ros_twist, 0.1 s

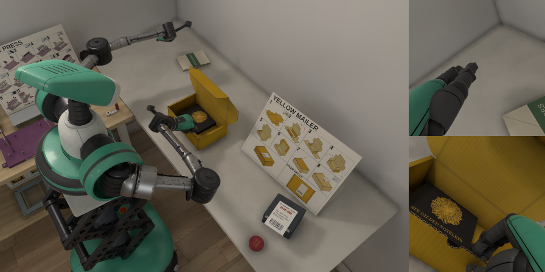R 449 -14 866, 19 0 -98, 98 0 19, 0, tips 15 41 124, 23 53 126, 6 54 125, -10 42 56, -22 42 51. L 677 450 920, 18 -2 -98, -16 -99 0, 30, tips 55 -104 75, 27 -143 97, 4 -153 102, -17 -145 98, -39 -121 88. Base. Camera -42 -838 2061, 35 50 -79, 81 -58 -1

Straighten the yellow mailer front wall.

right_twist: {linear: {x: -0.001, y: 0.001, z: -0.008}, angular: {x: 0.00, y: 0.00, z: 0.00}}
right_gripper: {position: 0.000}
right_thumb: {thumb_x: 0.000, thumb_y: 0.000, thumb_z: 0.000}
right_index: {index_x: 0.000, index_y: 0.000, index_z: 0.000}
right_middle: {middle_x: 0.000, middle_y: 0.000, middle_z: 0.000}
right_ring: {ring_x: 0.000, ring_y: 0.000, ring_z: 0.000}
right_little: {little_x: 0.000, little_y: 0.000, little_z: 0.000}
left_twist: {linear: {x: 0.000, y: 0.000, z: 0.000}, angular: {x: 0.00, y: 0.00, z: 0.00}}
left_gripper: {position: 0.029}
left_thumb: {thumb_x: 0.000, thumb_y: 0.000, thumb_z: 0.000}
left_index: {index_x: 0.000, index_y: 0.000, index_z: 0.000}
left_middle: {middle_x: 0.000, middle_y: 0.000, middle_z: 0.000}
left_ring: {ring_x: 0.000, ring_y: 0.000, ring_z: 0.000}
left_little: {little_x: 0.000, little_y: 0.000, little_z: 0.000}
cmd_vel: {linear: {x: 0.000, y: 0.000}, angular: {z: 0.00}}
